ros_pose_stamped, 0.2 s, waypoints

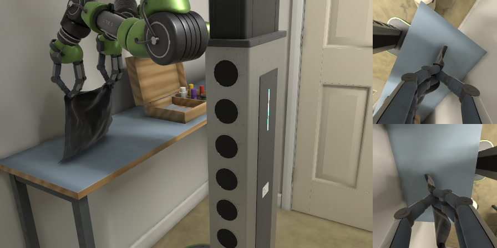R 354 39 214, 11 1 -99, -99 -3 -11, 0, tips 0 -7 146, 12 5 147, -12 2 146. L 333 211 217, 5 -3 -100, 89 45 3, 0, tips 0 11 145, 12 1 146, -12 1 146. Base. Camera -485 834 443, 53 -78 -33, -83 -55 -4
right_pose: {position: {x: 0.3545, y: 0.0386, z: 0.2144}, orientation: {x: -0.717, y: 0.695, z: -0.038, w: 0.043}}
right_gripper: {position: 0.0000}
right_thumb: {thumb_x: 0.0000, thumb_y: -0.0073, thumb_z: 0.1458}
right_index: {index_x: 0.0115, index_y: 0.0055, index_z: 0.1468}
right_middle: {middle_x: -0.0115, middle_y: 0.0021, middle_z: 0.1464}
left_pose: {position: {x: 0.3333, y: 0.2110, z: 0.2167}, orientation: {x: 0.524, y: 0.851, z: 0.002, w: 0.028}}
left_gripper: {position: 0.0000}
left_thumb: {thumb_x: 0.0000, thumb_y: 0.0115, thumb_z: 0.1447}
left_index: {index_x: 0.0115, index_y: 0.0011, index_z: 0.1461}
left_middle: {middle_x: -0.0115, middle_y: 0.0012, middle_z: 0.1462}
base: {forward: 0.0000, left: 0.0000, turn_left: 0.000}

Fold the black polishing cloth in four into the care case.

right_pose: {position: {x: 0.3418, y: 0.0032, z: 0.2315}, orientation: {x: -0.692, y: 0.719, z: -0.042, w: 0.044}}
right_gripper: {position: 0.0003}
right_thumb: {thumb_x: 0.0000, thumb_y: 0.0159, thumb_z: 0.1330}
right_index: {index_x: 0.0115, index_y: -0.0126, index_z: 0.1377}
right_middle: {middle_x: -0.0115, middle_y: -0.0143, middle_z: 0.1373}
left_pose: {position: {x: 0.3258, y: 0.1828, z: 0.2337}, orientation: {x: 0.553, y: 0.832, z: 0.019, w: 0.033}}
left_thumb: {thumb_x: 0.0000, thumb_y: -0.0082, thumb_z: 0.1349}
left_index: {index_x: 0.0115, index_y: 0.0163, index_z: 0.1378}
left_middle: {middle_x: -0.0115, middle_y: 0.0165, middle_z: 0.1378}
base: {forward: 0.0000, left: 0.0001, turn_left: 0.000}
